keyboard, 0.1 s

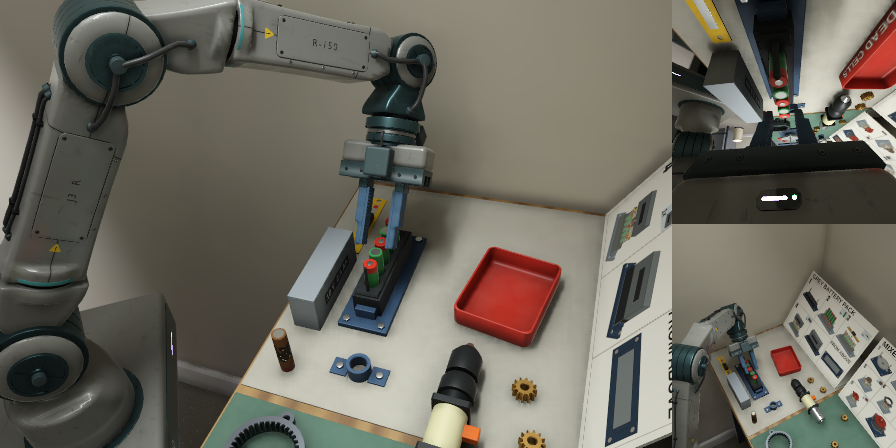R -11 510 583, -24 78 -59, 92 -1 -39, 30. Camera 604, -8 63 77, 99 13 0

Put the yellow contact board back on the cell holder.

> a2 r10 w7 i2 l1 z4
